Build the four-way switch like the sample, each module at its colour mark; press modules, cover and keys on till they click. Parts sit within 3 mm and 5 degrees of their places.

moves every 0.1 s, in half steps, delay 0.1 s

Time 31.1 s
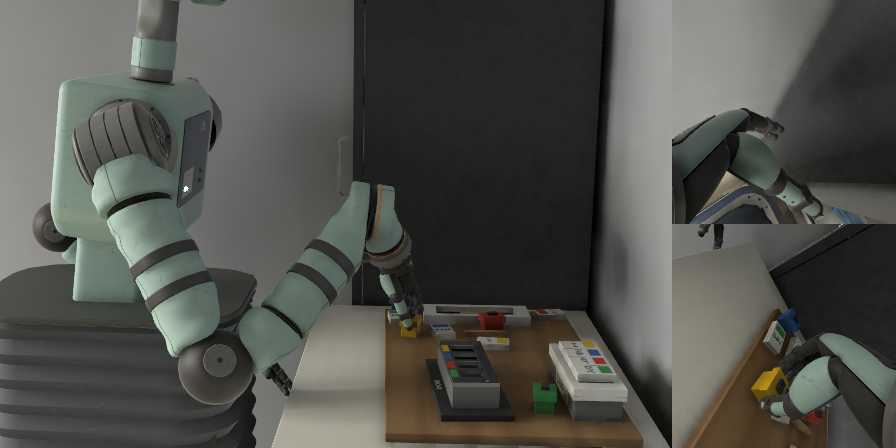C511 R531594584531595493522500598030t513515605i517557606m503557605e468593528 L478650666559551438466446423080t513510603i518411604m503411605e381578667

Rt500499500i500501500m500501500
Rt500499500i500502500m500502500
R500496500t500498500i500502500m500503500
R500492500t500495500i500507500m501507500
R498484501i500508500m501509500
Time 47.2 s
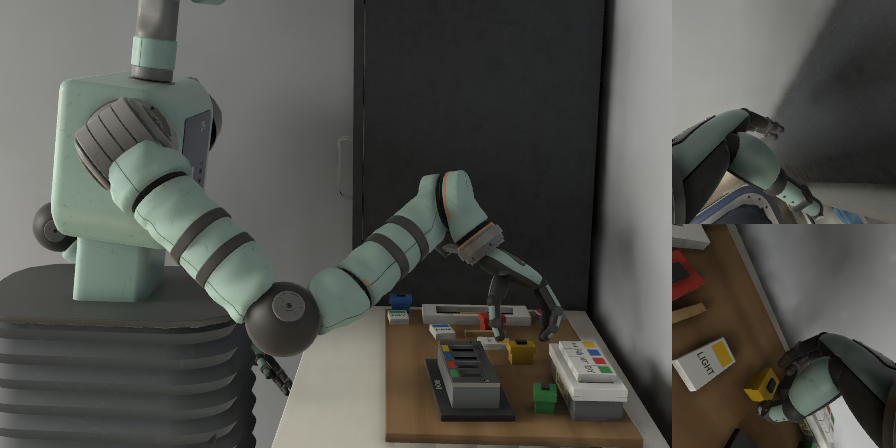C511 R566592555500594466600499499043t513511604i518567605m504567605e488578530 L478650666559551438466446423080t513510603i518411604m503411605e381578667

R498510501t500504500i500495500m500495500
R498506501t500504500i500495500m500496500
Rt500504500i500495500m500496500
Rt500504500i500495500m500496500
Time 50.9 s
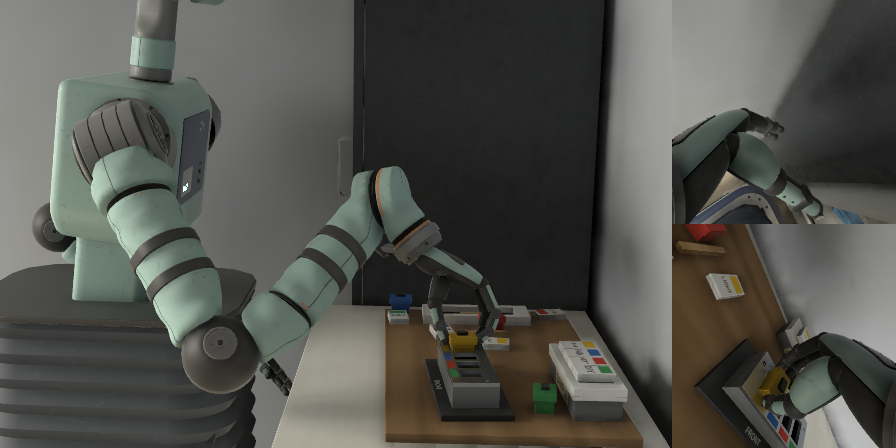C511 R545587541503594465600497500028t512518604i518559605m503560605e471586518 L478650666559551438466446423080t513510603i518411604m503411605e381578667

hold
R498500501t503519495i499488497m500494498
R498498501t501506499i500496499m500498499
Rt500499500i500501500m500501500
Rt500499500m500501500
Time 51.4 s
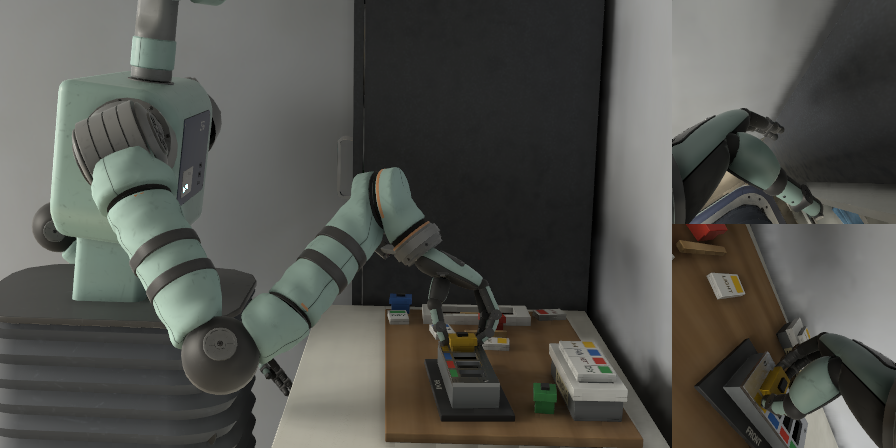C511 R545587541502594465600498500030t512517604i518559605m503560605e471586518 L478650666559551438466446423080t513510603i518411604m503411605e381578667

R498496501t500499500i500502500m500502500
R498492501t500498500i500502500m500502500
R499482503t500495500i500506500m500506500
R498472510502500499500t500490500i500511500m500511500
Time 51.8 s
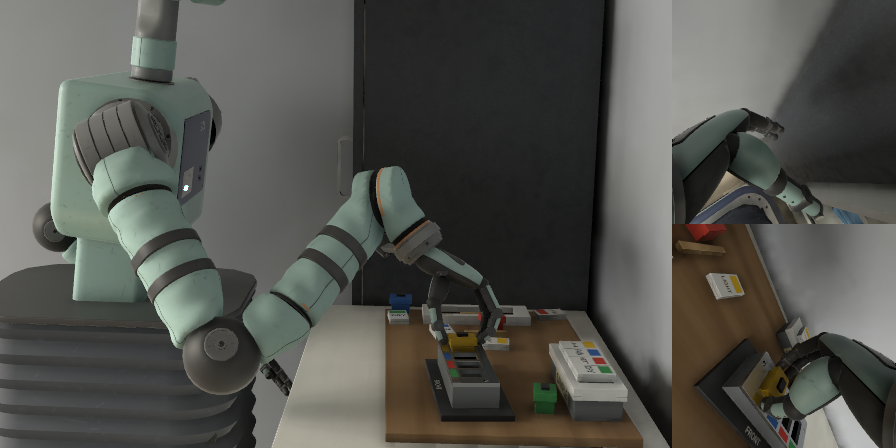C511 R544587541502594465600498500034t512515604i518562605m503562605e471586519 L478650666559551438466446423080t513510603i518411604m503411605e381578667

R491476536509502500500t501490500i500512500m500511500
R485484564518502500500
R482490583522502500500
R481494595527504500500t500499500e511524575
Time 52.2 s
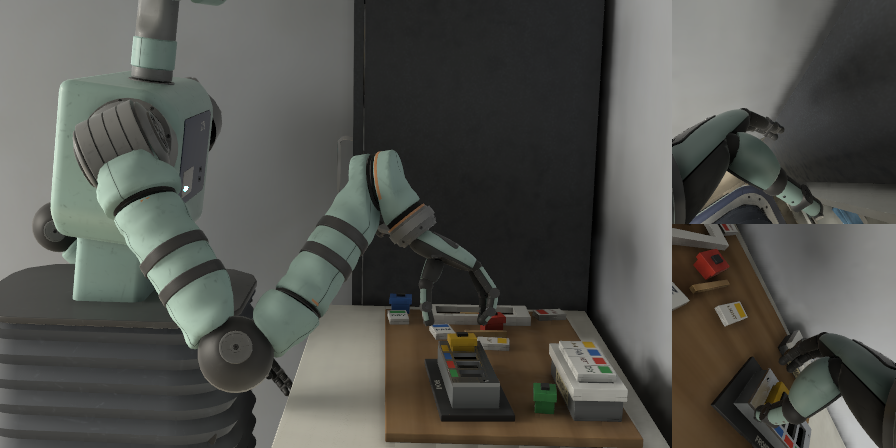C511 R543583551502597474600497499056t513505604i518574605m503574605e474588526 L478650666559551438466446423080t513510603i518411604m503411605e381578667

R480496598528504502500e507522575
R477496597527502500500i499500500e506514560
R477498597527502500500e506506538
R479500596529504499500e508498521
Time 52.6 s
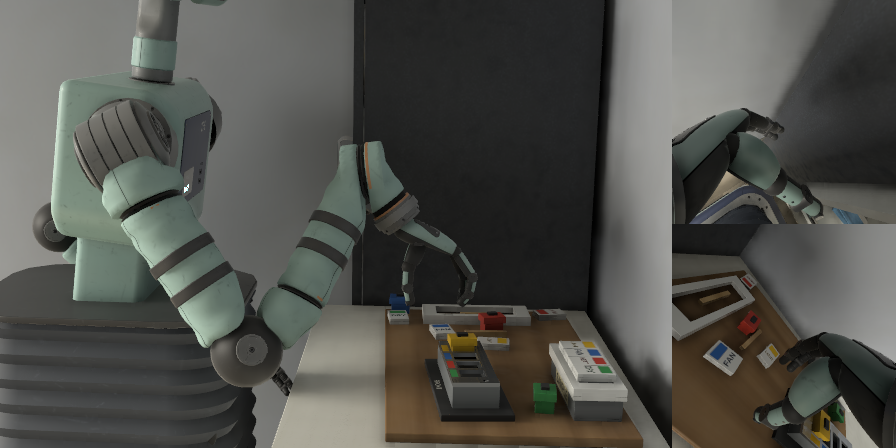C511 R538583573502600494600498496057t513504604i518574605m503574605e476592541 L478650666559551438466446423080t513510603i518411604m503411605e381578667

R479498596529504499500e512492510
R479500596530502501500e514492506
R479502596530502501500e517490503
R480502593529502499500e513492509
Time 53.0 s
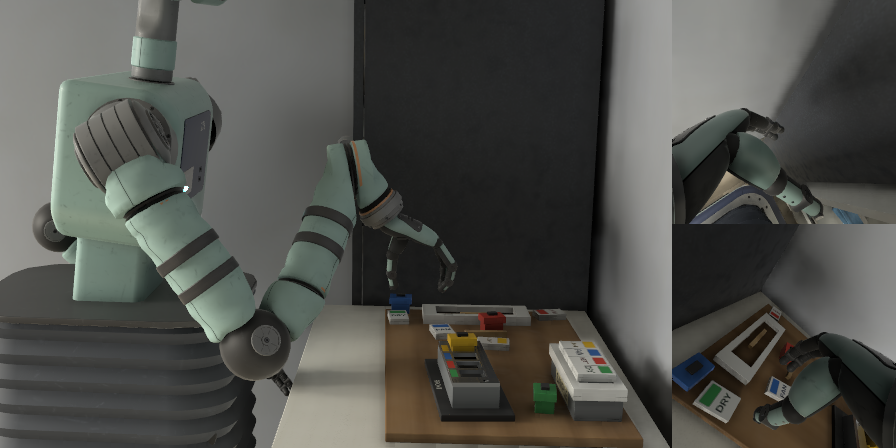C511 R533584597502598518600499493057t513504604i517574605m503574605e479591545 L478650666559551438466446423080t513510603i518411604m503411605e381578667

R483500578524502499500e513490504
R485500559520502499500e514490502
R489500537e505496502
R495498521506500499500
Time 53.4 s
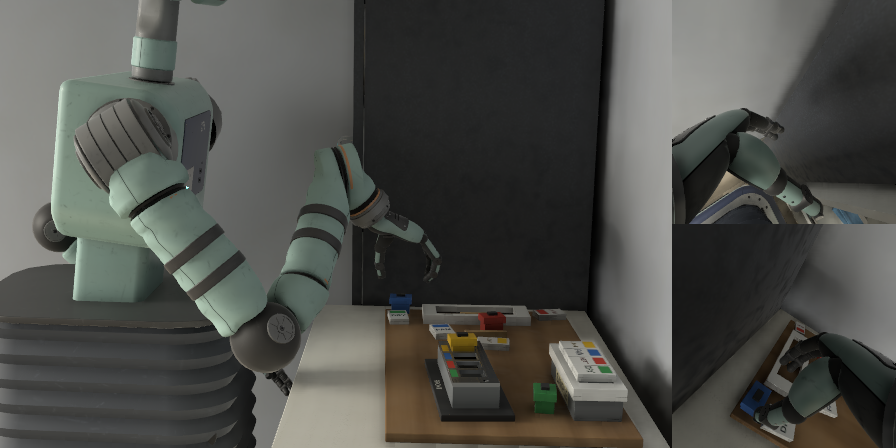C511 R531584611503595531600500491057t513504604i517574605m503574605e482589547 L478650666559551438466446423080t513510603i518411604m503411605e381578667

hold
R498498501
hold
hold
R497510499500502500500t500505500i500495500m500495501
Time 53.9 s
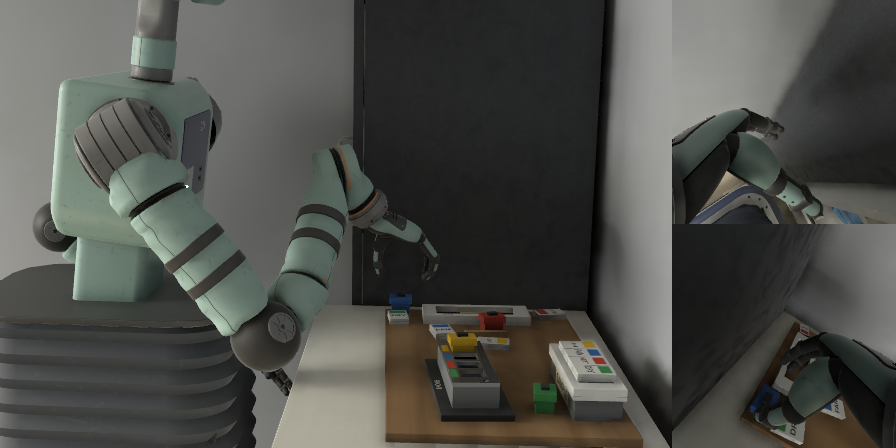C511 R530584612503595532600499491057t513504604i517574605m503574605e482589547 L478650666559551438466446423080t513510603i518411604m503411605e381578667

R496524497500506500500
R496528497500508500500t500505500m500495500
R495528498500508500500t500505500i500495500m500495500
R496524500t500505500i500495500m500495500
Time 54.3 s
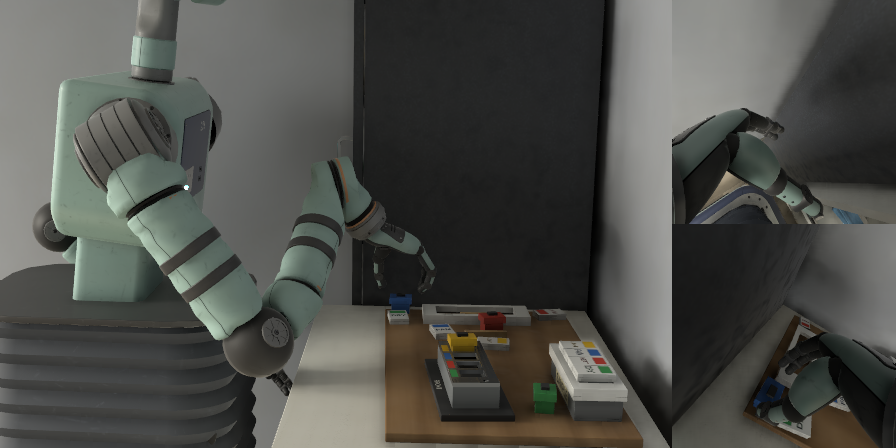C511 R530590612505595532599500486047t513509604i517570605m503569605e479591546 L478650666559551438466446423080t513510603i518411604m503411605e381578667

R498518501i500495500m500495500
R500512500t500504500i500495500m500495500
R499506498t500504500i500495500m500495500
R497502499t500504500i500495500m500495500
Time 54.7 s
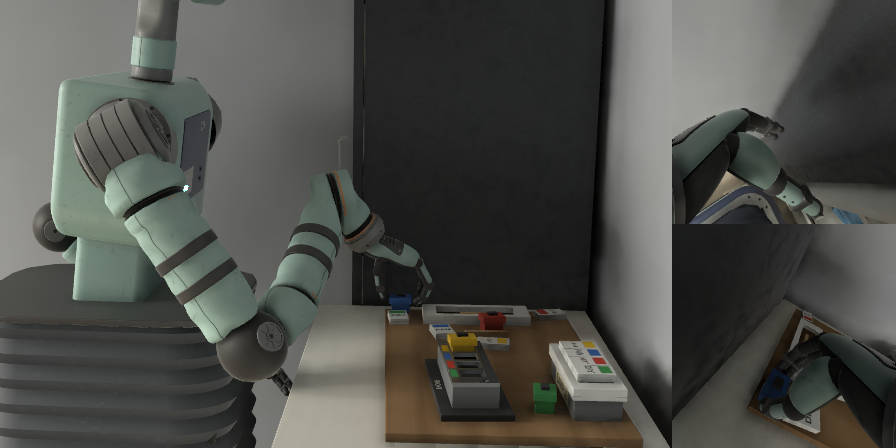C511 R530594612505595532599500485036t513514604i517563605m503563605e477592544 L478650666559551438466446423080t513510603i518411604m503411605e381578667

Rt500504500i500495500m500495500
Rt500499500i500495500m500499500
Rt500504499i500497499m500498499
Rt501514497i500492498m500496498
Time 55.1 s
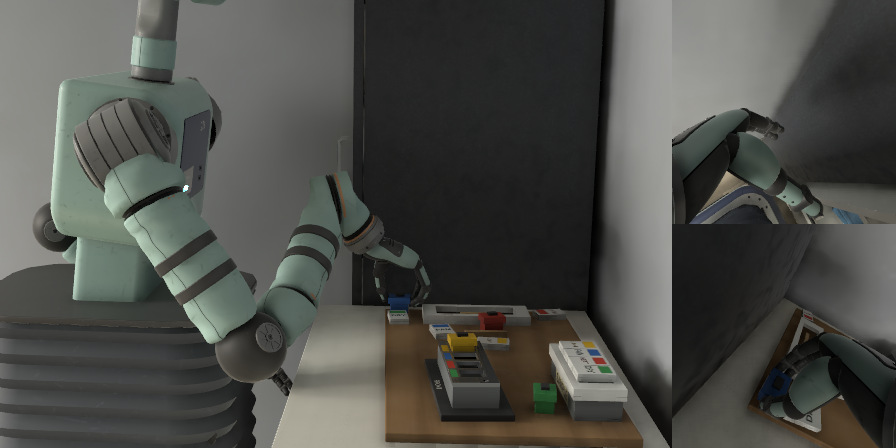C511 R530594612505595532599500485032t513515605i517559606m503560605e477592544 L478650666559551438466446423080t513510603i518411604m503411605e381578667

Rt502524494i500488497m500493498
Rt502525493i500486496m500493498
Rt502525493i500484496m500491498
R500494500i499484495m501490497
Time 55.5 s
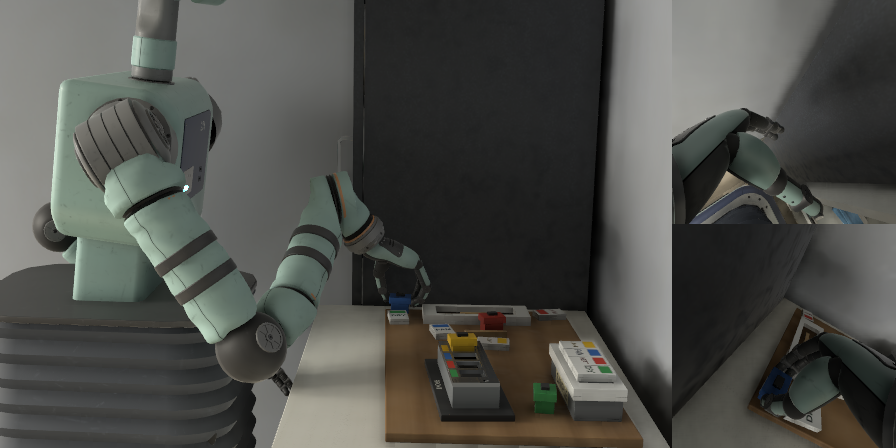C511 R530594612505595532599500485028t513518604i518559605m503559605e477592544 L478650666559551438466446423080t513510603i518411604m503411605e381578667

R499484498
R498472492
R503460471
R510454448500498500500e510488470
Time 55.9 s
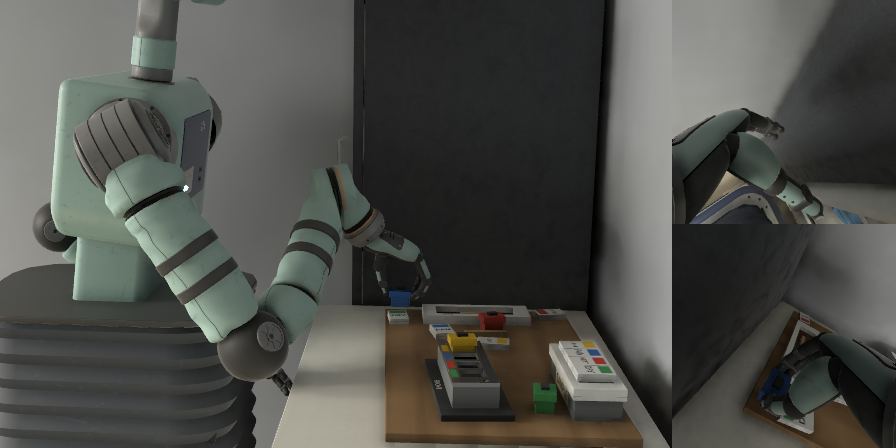C511 R530590611505595532599500486028t513517604i517558605m504559605e478592545 L478650666559551438466446423080t513510603i518411604m503411605e381578667

R512456427500496500500e508484449
R514458412500494500500
R515464405500494500500
R515468405500494500500
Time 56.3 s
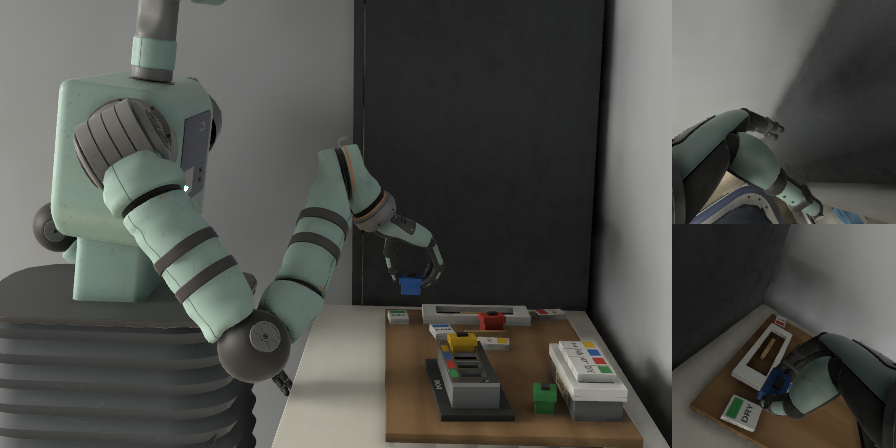C511 R533581594504594532599500489028t513517604i517558605m504559605e479589535 L478650666559551438466446423080t513510603i518411604m503411605e381578667

R515470405499494498500
R517474404499496498500
R517478404500496500500e476484447
R517480404498494501500e475486454
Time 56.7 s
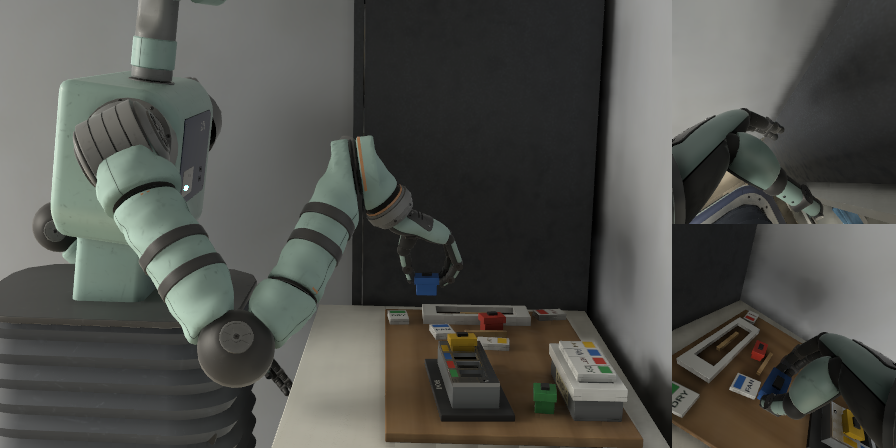C511 R537576573503594533600499493028t513517604i517558605m504559605e475584520 L478650666559551438466446423080t513510603i518411604m503411605e381578667

R517486404497494499500e473488460
R517490404499496498500e473490464
R516496402500496500500e474494471
R517502404500496500500e476496479
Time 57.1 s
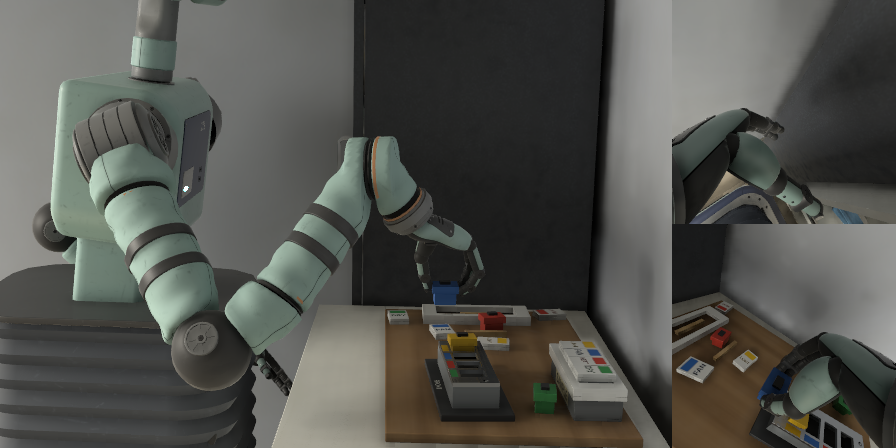C511 R541574551502594533600499498028t513517604i517558605m504559605e469582511 L478650666559551438466446423080t513510603i518411604m503411605e381578667

R516516416497496499500e478502491
R512528431497496499500e479510499
R505532457e483516506
R502530481
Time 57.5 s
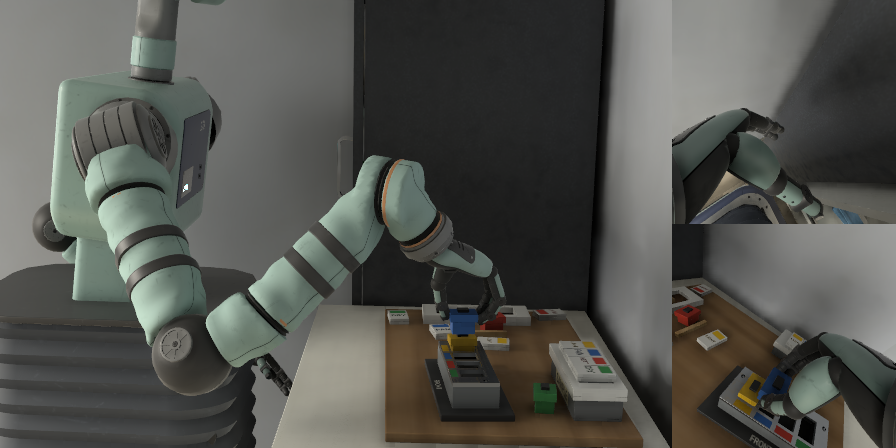C511 R544578533501594533600499501028t513517604i517558605m504559605e464582509 L478650666559551438466446423080t513510603i518411604m503411605e381578667

R500522496
R498512501
R499504503
hold
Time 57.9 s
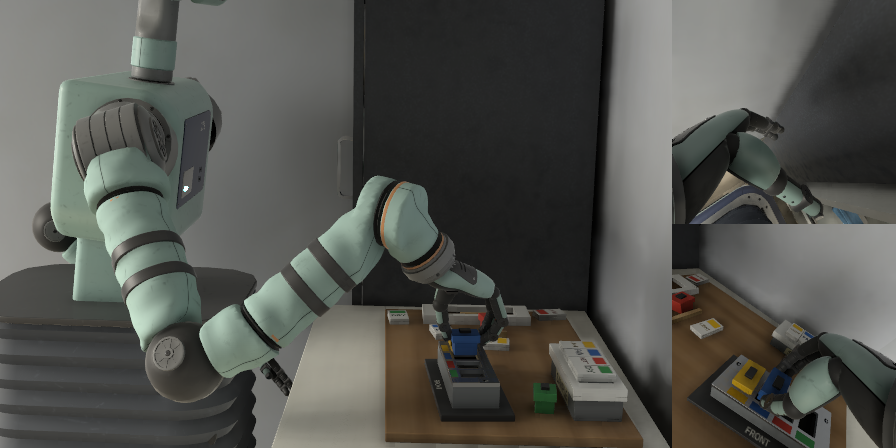C511 R544583532501595532600499501028t513517604i517558605m504559605e462585510 L478650666559551438466446423080t513510603i518411604m503411605e381578667

hold
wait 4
R497496504
hold
hold
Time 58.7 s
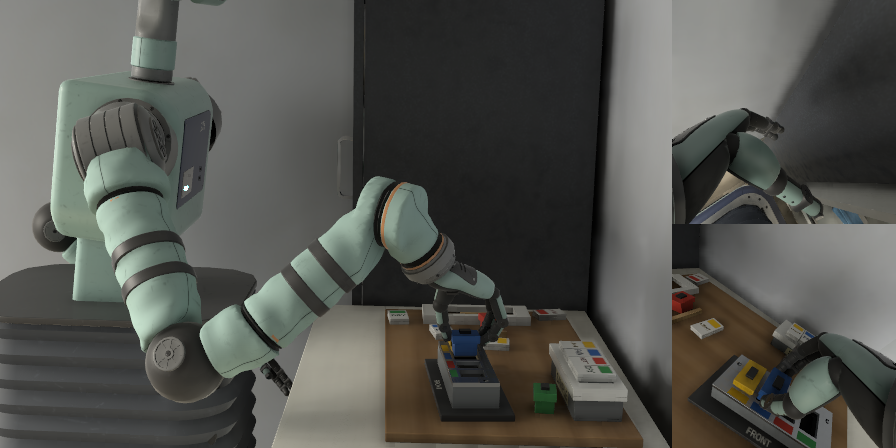C511 R544583532501595532600499501028t513517604i517558605m504559605e462585511 L478650666559551438466446423080t513510603i518411604m503411605e381578667

hold
R501496502499496498500
R503498501
R501500502499496498500
hold
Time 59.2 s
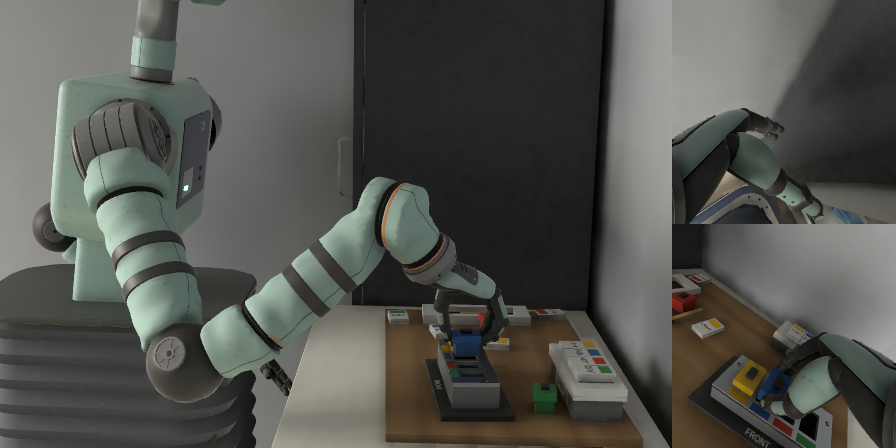C511 R545584532501595532600498503028t513517604i517558605m504559605e462585511 L478650666559551438466446423080t513510603i518411604m503411605e381578667

R498502501
R498504501
R498506501
R498508501t501525492m500492497
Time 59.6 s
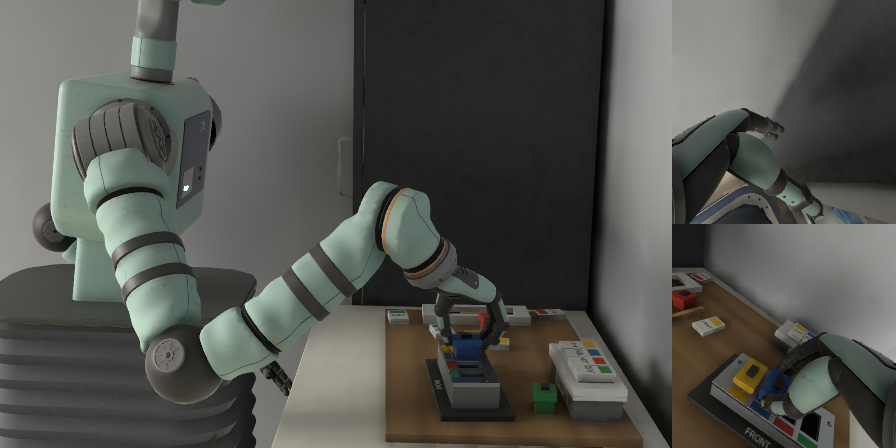C511 R545585532501595532600498504028t513517604i517558605m504558605e461586511 L478650666559551438466446423080t513510603i518411604m503411605e381578667

R499508503
R499510503
R498510501
R500508500
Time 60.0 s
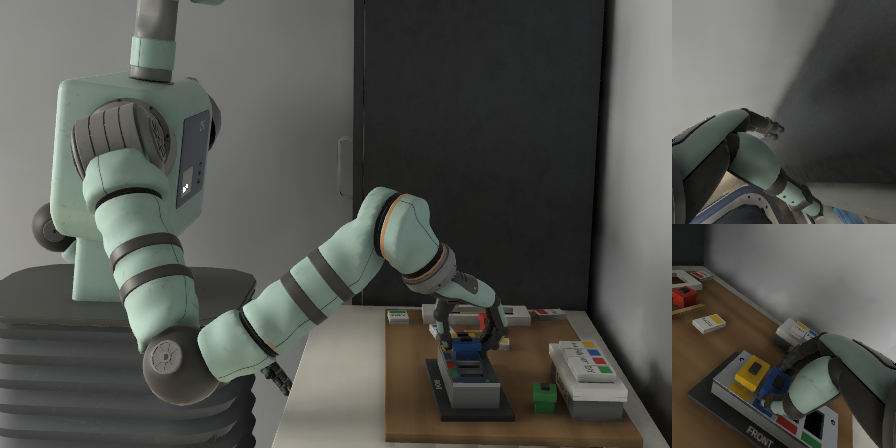C511 R545587532501595532600498504028t513518604i517558605m504559605e460587512 L478650666559551438466446423080t513510603i518411604m503411605e381578667

hold
R499504503
hold
hold
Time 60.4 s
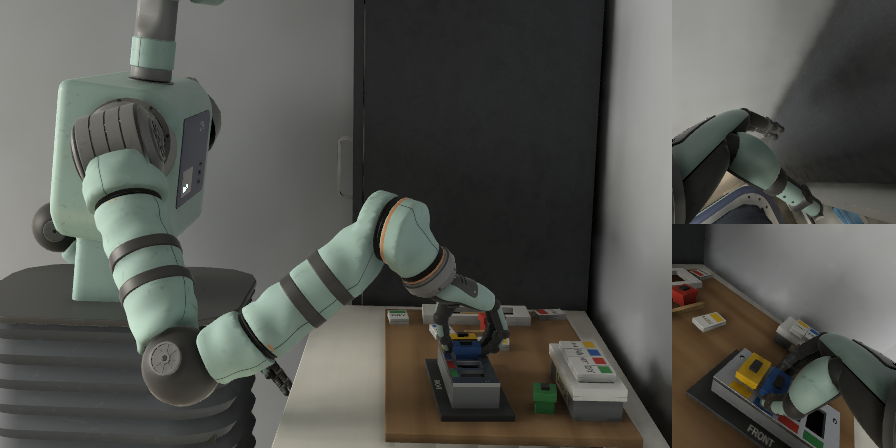C511 R545587532501595532600497504028t514518604i517558605m504559605e460587512 L478650666559551438466446423080t513510603i518411604m503411605e381578667

R499500503t500519495i500488497m500494498
R499496503t500506499i500496499m500498500
Rt500499500i500501500m500501500
Rt500499500i500501500m500501500
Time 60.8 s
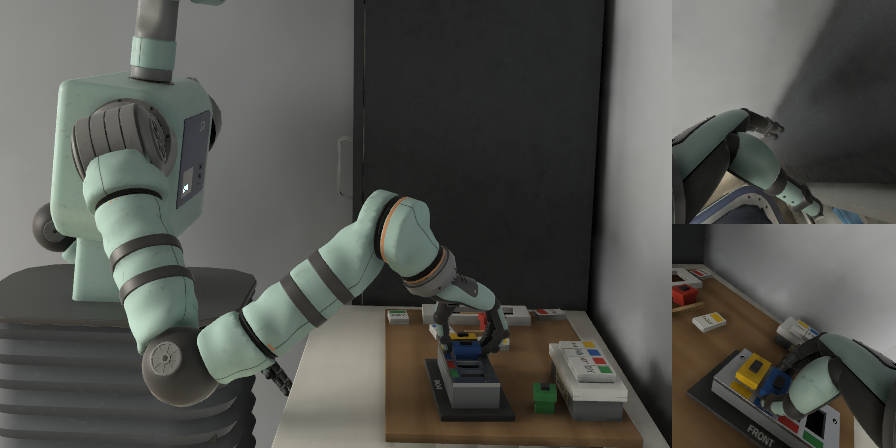C511 R545587532501595532600498504030t513517604i517559605m504559605e460587512 L478650666559551438466446423080t513510603i518411604m503411605e381578667

R498496501t500499500i500502500m500502500
R498492501t500498500i500502500m500502500
R499482503t500495500i500506500m500506500e507498501
R499470507499500498500t500490500i500511500m500511500
R506466530490498498500t499490500i500512500m500511500
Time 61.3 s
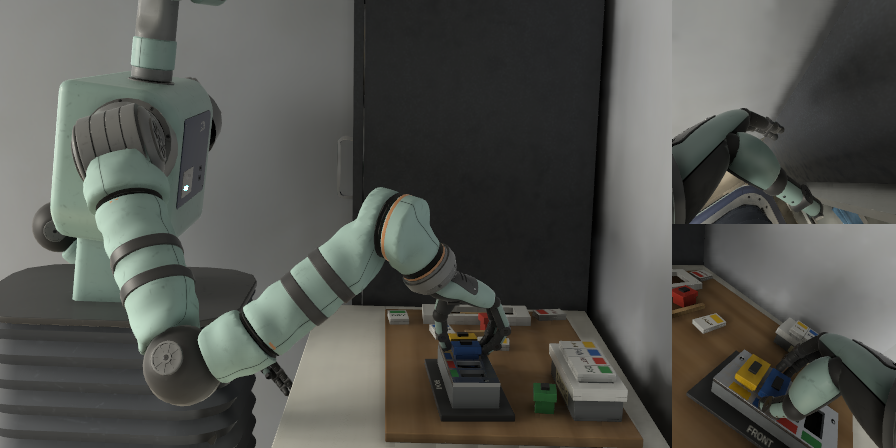C511 R545586532501595532600498504036t513514604i517563605m504563605e461586512 L478650666559551438466446423080t513510603i518411604m503411605e381578667

R515468555482496500500m500508500
R523478580473494500500t500497500e555482519
R527490594468494498500t500499500e564488537
R526496601468494498500e565488545
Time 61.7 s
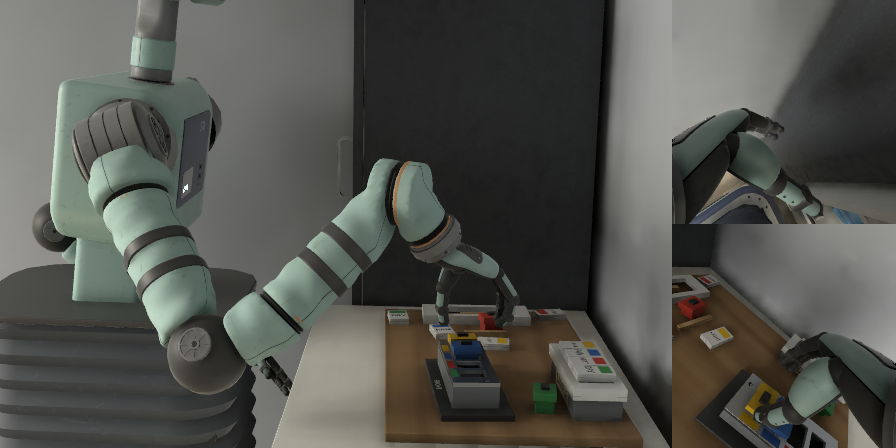C511 R548580543501598520600498507057t513504604i517574605m503574605e470582513 L478650666559551438466446423080t513510603i518411604m503411605e381578667

R526500601470494497500e565488552
R527502598467492497500e562486561
R525504599467492497500
R525506599469494496500
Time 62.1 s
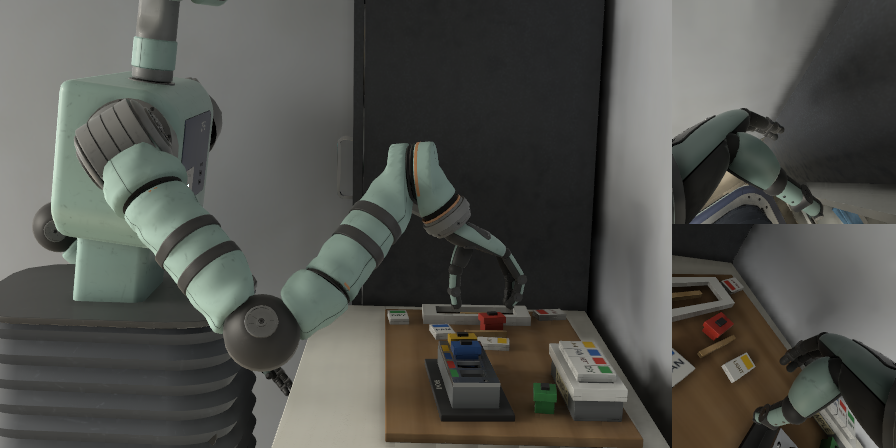C511 R554581563502600494599499512057t513504604i517574605m503574605e484580525 L478650666559551438466446423080t513510603i518411604m503411605e381578667

R524508596470494495500
R520508580475494495500
R515506560480496497500
R507502537487496497500
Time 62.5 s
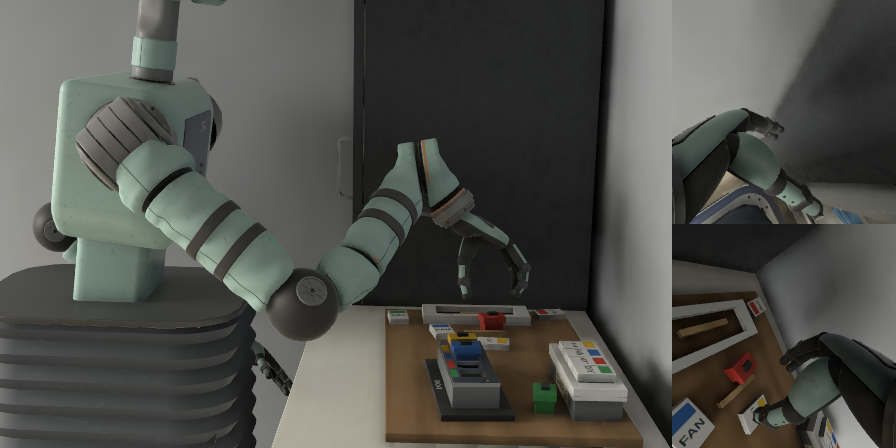C511 R561584584505595470599499517057t513504604i517574605m503574605e496575543 L478650666559551438466446423080t513510603i518411604m503411605e381578667

R503500519495498498500
R501498506
R498498501
R498498501
